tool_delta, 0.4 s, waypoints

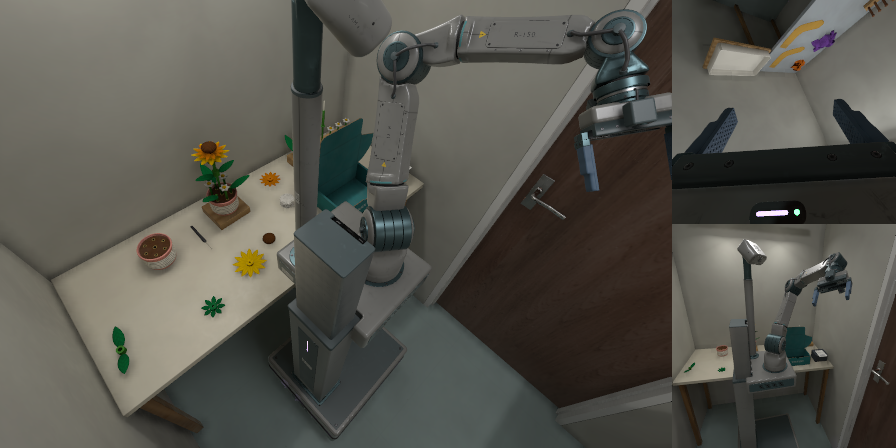R 505 347 385, 18 57 -80, 95 -32 -1, 110. Base. Camera 1019, 6 79 61, 100 -8 0

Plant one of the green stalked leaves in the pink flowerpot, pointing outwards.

R501500499 B509501580
